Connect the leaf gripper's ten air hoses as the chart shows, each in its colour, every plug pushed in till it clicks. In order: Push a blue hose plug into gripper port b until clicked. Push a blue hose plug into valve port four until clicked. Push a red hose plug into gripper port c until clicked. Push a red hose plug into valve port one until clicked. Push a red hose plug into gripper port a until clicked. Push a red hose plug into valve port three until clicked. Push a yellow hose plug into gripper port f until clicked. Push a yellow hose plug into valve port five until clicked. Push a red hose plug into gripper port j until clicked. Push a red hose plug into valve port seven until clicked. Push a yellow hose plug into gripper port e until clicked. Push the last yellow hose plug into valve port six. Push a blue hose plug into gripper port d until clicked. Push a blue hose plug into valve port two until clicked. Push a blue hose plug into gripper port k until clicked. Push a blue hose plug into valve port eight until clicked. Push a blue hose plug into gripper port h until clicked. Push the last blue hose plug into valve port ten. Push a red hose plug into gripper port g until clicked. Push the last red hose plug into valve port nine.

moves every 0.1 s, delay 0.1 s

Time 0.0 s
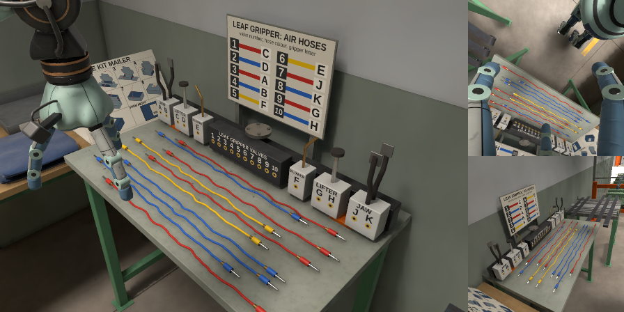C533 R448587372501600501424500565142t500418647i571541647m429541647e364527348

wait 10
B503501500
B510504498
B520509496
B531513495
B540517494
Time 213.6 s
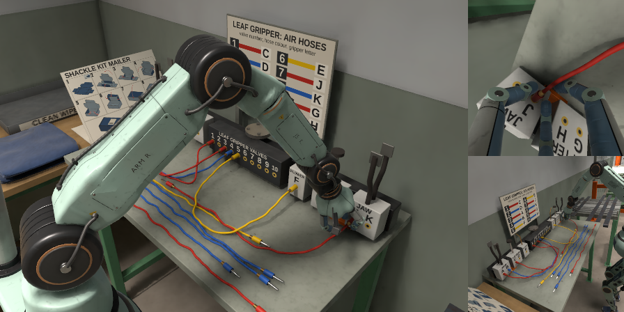C533 R576677440543588520428520566030t500478647i520512647m480512647e493560402

R486474495500499499500
R470472502499494500500
R455478513497489502500
R447485521494485504500
R446492525493482505500
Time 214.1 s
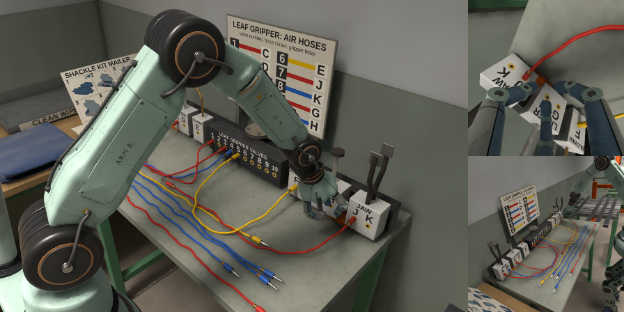C533 R560666442540589522421521557030t500478647i520512647m480512647e483550399

R446497526493480505500
R446498527493479505500
R446499528493477504500
R446500529492476504500
R446501529492475504500
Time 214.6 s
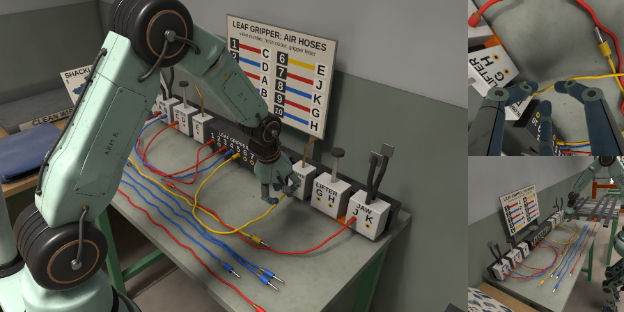C533 R531664456525594523404521520030t500478647i520512647m480512647e470543402

R446500530492474504500
R446501530493473503500
R446502530493473503500
R446503529493473503500
R446504529493473502500
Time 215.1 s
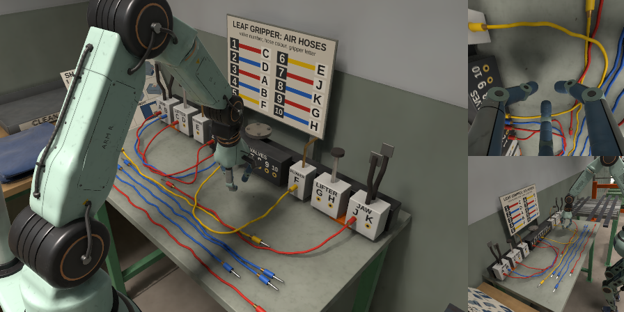C533 R501665472511598517406516471030t500478647i520512647m480512647e461542408

R447506529494474502500
R448507529495475502500
R448511528495476502500
R449515527495478502500
R457523523494481502500
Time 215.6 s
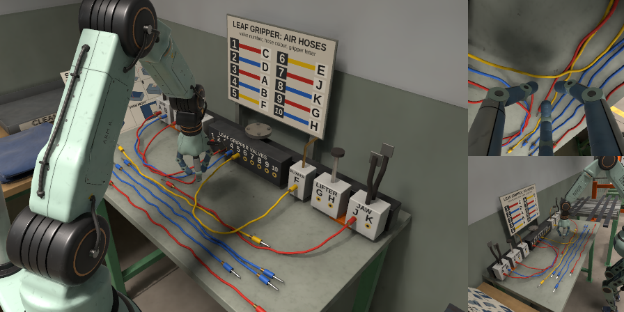C533 R472669487503600509430508430030t500478647i520512647m480512647e453546419

R467529518494486502500
R477528512495490501500
R486522507497494501500
R493512503
hold
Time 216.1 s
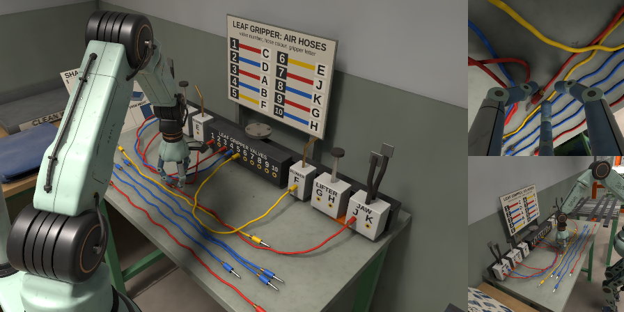C533 R458682494500600500445500416030t500478647i520512647m480512647e449557433

hold
hold
R493502503500499500500
R486504505
R486505505500499500500
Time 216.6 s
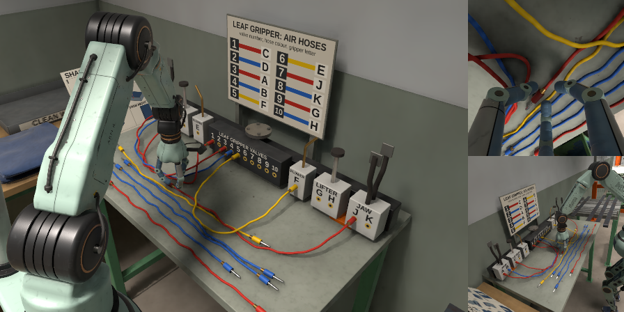C533 R455683495500600500446500416030t500478647i520512647m480512647e448558434

R490506504m501499500
R494506502t500506498i493496497m508495497
R498506501t500502500i498499500m502499500
R502504503t500507497i491495496m509495496
R504503504t500498501i501501501m498501501
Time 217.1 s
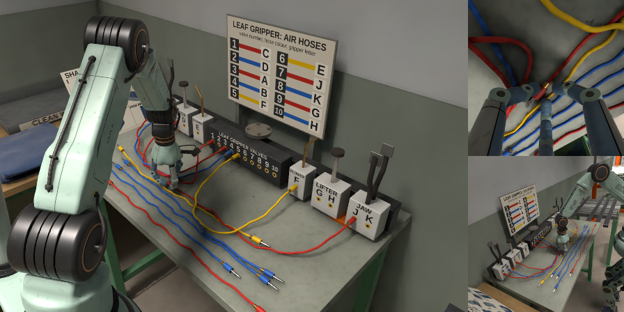C533 R452686496500600500446500416022t500481646i517510645m484509646e446560437

R503503503t500498501
R501504501i504502502m496502502
R500504501t500504498i496497498m505497498
R500505500501500499500t500511495i487492494m514492493
R500504499505500495500
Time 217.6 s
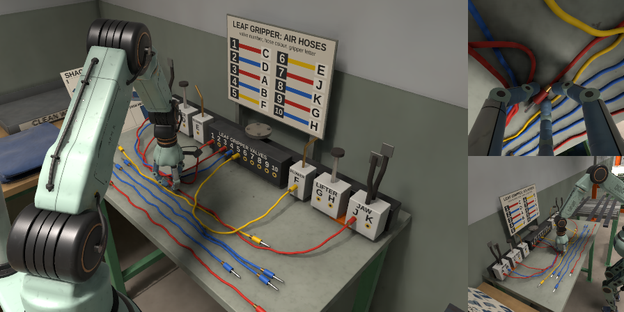C533 R453688498500600500446500416018t500482645i515508645m486508645e447562438

R498502498509500492500t500509496i489494494m510493494
R498501498507500495500t500510496i492494495m508493495
Rt500511496i493494496m508492495
Rt500512495i493494495m509492494
Rt500513494i491493495m510491494
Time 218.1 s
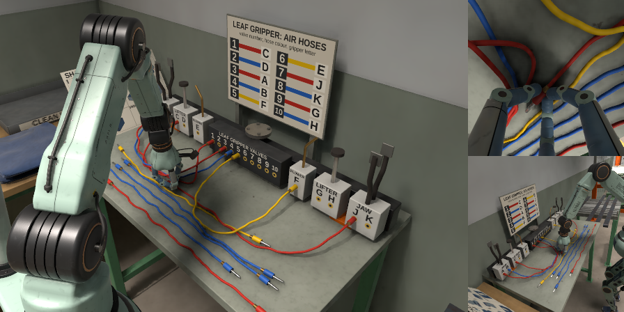C533 R452688497508599509447512416007t500484645i506506642m493507642e445559436

Rt500514493i490492493m511491492
Rt500515493i489492493m512490492
Rt500516492i488491492m513489491
Rt500517492i487490491m514489490
Rt500518491i486490490m515488489
Rt500518490i486489489m516488488
R500498500t500519490i485489488m516487487
R500485500502500500500
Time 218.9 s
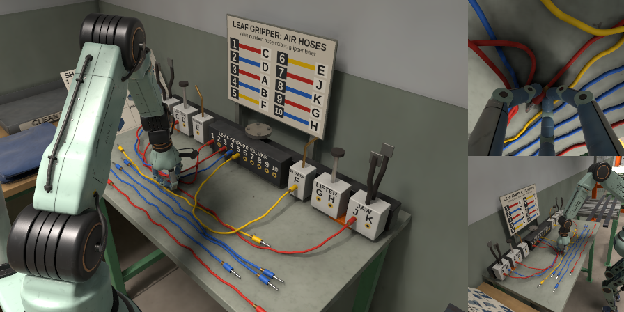C533 R452688497508599509447512416006t500484645i506506642m494507643e444559436

R502469499505501500500
R507454495506510500500
R513447492505520502500
R521449491504527503500
R528457490503531504500
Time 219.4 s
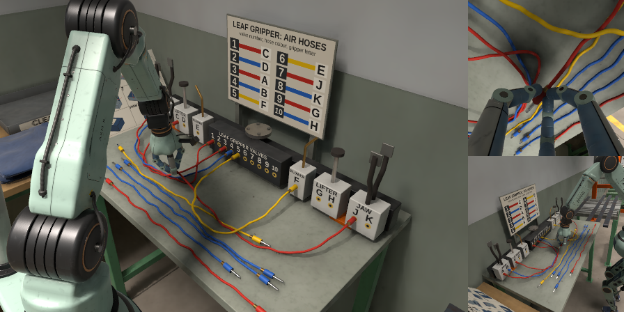C533 R455670496508598516434518427006t500485645i506506642m494507643e444547424

R532465490502533504500
R535473492502534505500
R538487496500534505500
R539501501498533505500
R538515505496533505500
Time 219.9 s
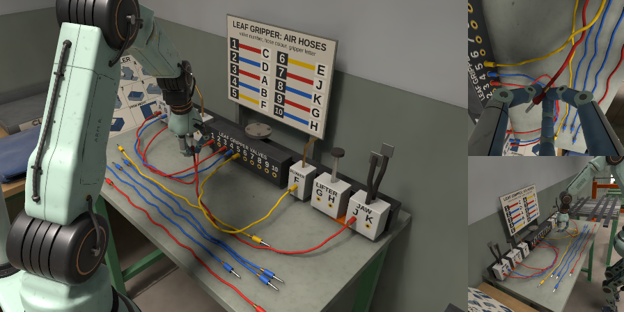C533 R473653491509598515403512479006t500485645i506506642m494507643e449541413

R537524508495533505500
R537530511496533505500
R537533512496532505500
R536533514497528504500
R533531516499523503500
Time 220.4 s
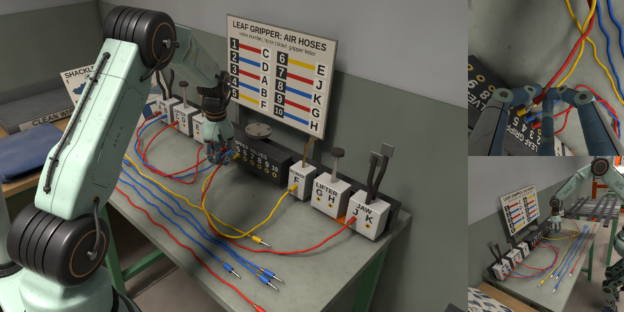C533 R494666495504600502408502540006t500485645i506506642m494507643e462556427

R526524516501515501500
R517516514501507500500
R508508508501503499500
hold
hold
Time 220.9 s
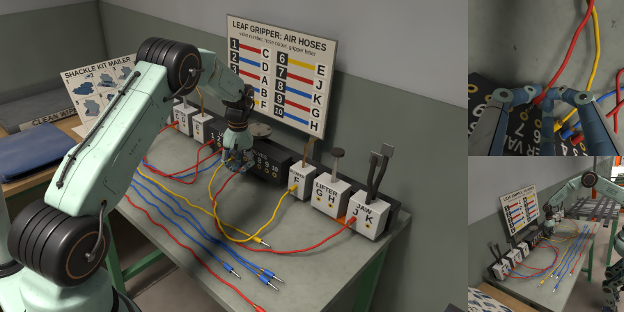C533 R506677502501600501421500562006t500485645i506506642m494507643e470571436

Rm516485486
hold
R501500503
R502499505499501501500
R502499505
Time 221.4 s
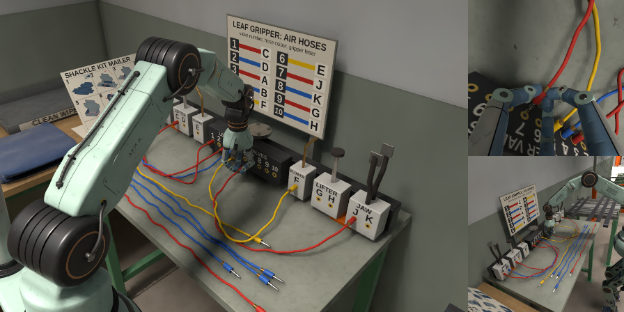C533 R506677503501600502421500562006t500485645i506506642m494507643e470570436

R503500505
R504500504500501500500
R504500504
R504500504
R504500504502500499500
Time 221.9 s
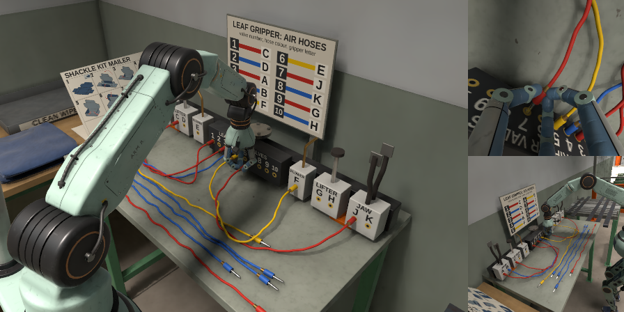C533 R507677505500600501422500563006t500485645i506506642m494507643e471574437

R503500503504500497500
R503499503506500494500
R503499503508500491500
R503499504511500488500m516487487
R503499504511500489500
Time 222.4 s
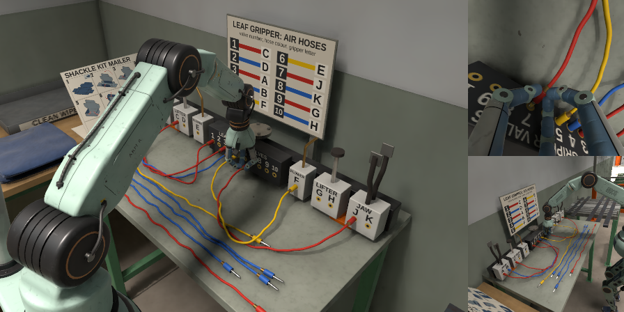C533 R509677507508599508422501563006t500484645i506506642m495507643e469570436

R502499502506500494500t500520489i484489488
hold
Rm516486486
hold
R500500501501499499500t500518490i485489489m515487487
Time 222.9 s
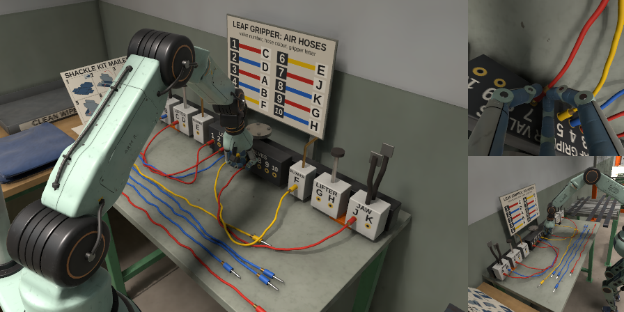C533 R510677508518597518423503563006t500485645i506506642m495507643e467566433

R499500500t500510495i494494496m506493495
R499500499502499498500t500498499i507502502m493501501
R499500499503499496500t500493501i514505504m486505503
R499500499503500496500t500492501i515505504m486504503
R499501499504500496500i513505504
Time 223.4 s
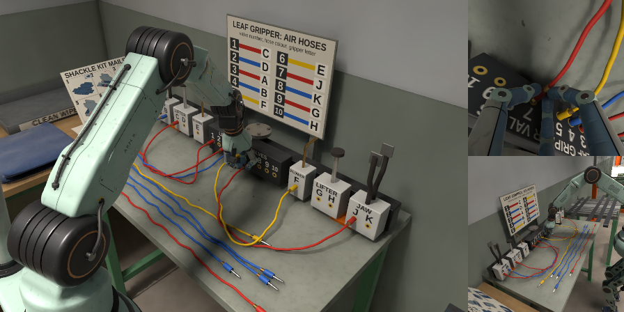C533 R510677508521595521422504562013t500482645i510508643m490508644e466564433

R499502498505499495500t500498501i505502502
R499502498505499494500i500501501
R498501499505499494500t500505500i495497500m503498501
R498501499505499494500t500506500i494497500
R498501499504499496500t500506499i494497499m504498500
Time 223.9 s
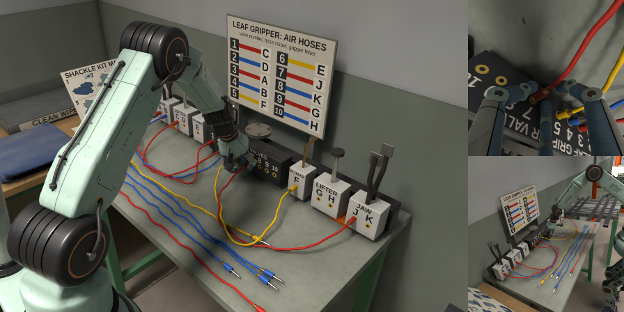C533 R510678507530591529422506562029t500478647i520512647m481511646e464561431

R498501500502500498500t500505500i494497500m505497500
Rt500501500i495497500m505497500
Ri495497500
Ri495497500m505497500
Ri494497499m505497499
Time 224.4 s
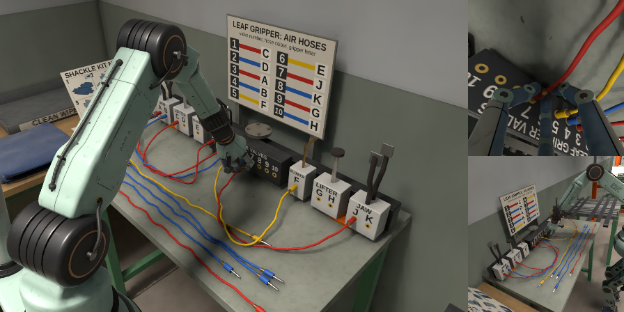C533 R509678507534588533422507562016t500482647i512507647m487508647e464560431

Rt500506498i494496497m506497497
Rt500519491i480488485m520488486
Rt500529483i469481472m531482473
Rt500532479i467479467m532479469
Ri470480469m530480471
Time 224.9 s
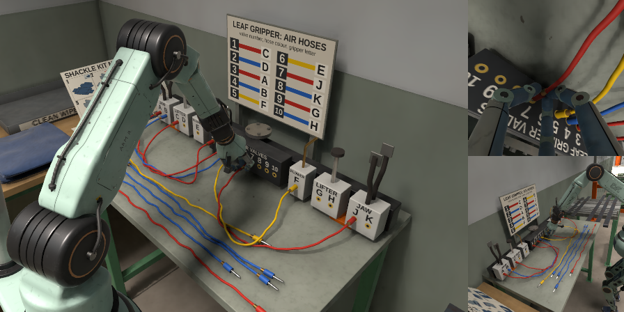C533 R509678507534588533422507562006t500483647i505505645m494506644e464560431

Ri471481470
R501499501
R503500503501500500500
R505500505501501501500
R507499507501502501500
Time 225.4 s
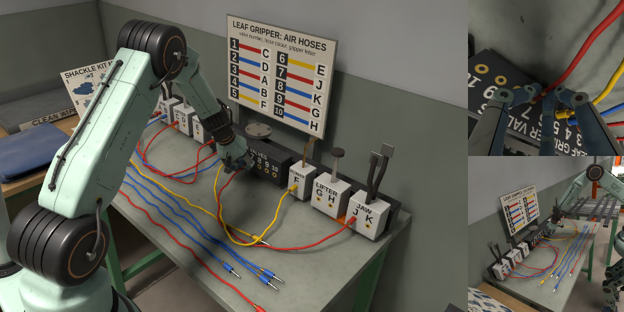C533 R509678507534588533422506563004t500484646i504505644m497507643e464561431

R508499509501502501500
R509500511502501500500m526479473
R511500512502501500500
R511500512
R509499509501500500500
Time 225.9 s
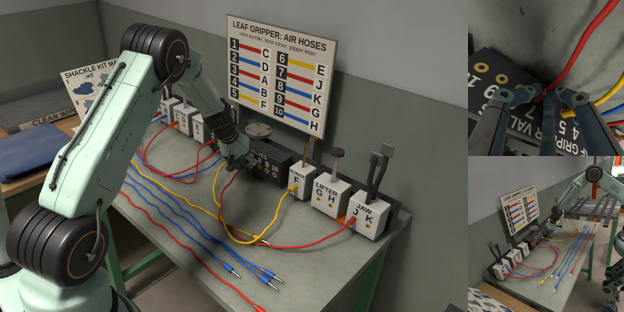C533 R512678510533589532425504566004t500484646i505505644m498507643e465563432

R508499508
hold
hold
R502499503
R498499499
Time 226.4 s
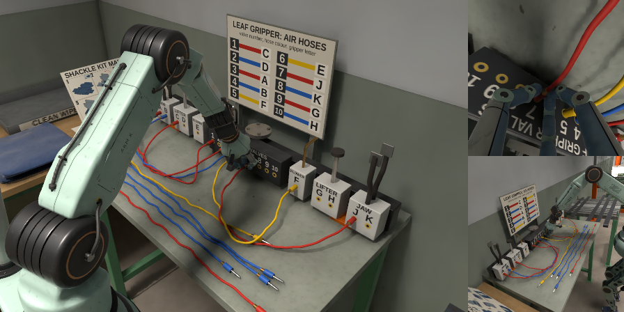C533 R512678510533589532425504566005t500484646i506505645m499507642e465563433

R497500498
Rt500530481i469481470m526481474
R499499499t500523487i479485481m518486484
R500499500500500500500t500507496i498497496m499497498
R499499499t500495500i513505501m485505503
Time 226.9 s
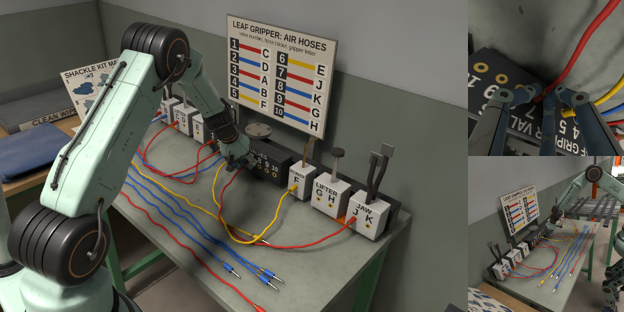C533 R512678510533588533425504566005t500484646i506505645m497508643e465562432

Rt500493500i516506502m483506504
R497500498t500493501i516506503m485505504
R497500497t500496501i508504502m492501502
R497499496t500499500i502501501
R497498496t500501500i499500500m499499500
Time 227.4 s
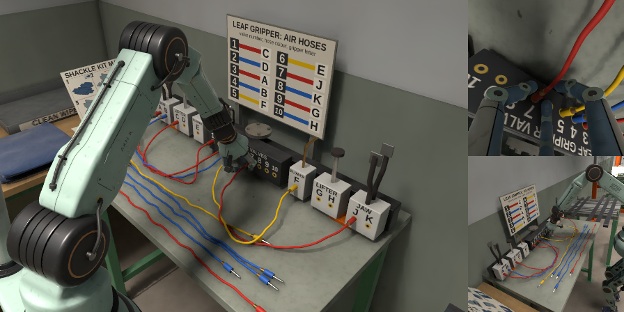C533 R511678509533588533425504566032t500476647i521512647m480512647e464562431

R497499498
hold
R500500500
hold
R500498499
R496488496501500500500
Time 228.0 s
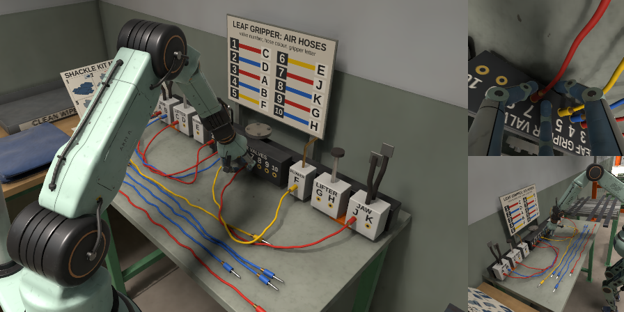C533 R510677508533588533425504566030t500477647i520512647m480511647e464561431

R492477492
R485470486496500501500
R479469479491501502500
R477476477488502505500
R477483478486502509500
